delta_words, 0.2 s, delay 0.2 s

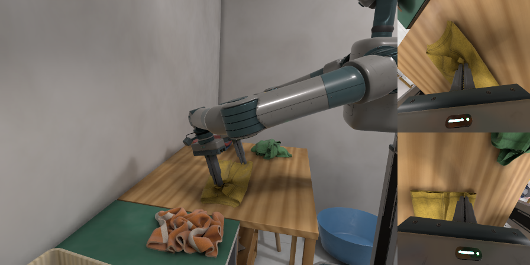R 218 473 1339, 33 94 -9, 92 -34 -21, 2. L 82 461 1065, 29 95 -9, -71 28 64, 3. Base. Camera 1254, 0 24 97, 100 -1 0

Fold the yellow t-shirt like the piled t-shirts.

R right 0 tipaway 0 close 2 L left 1 away 1 tipaway 0 close 3
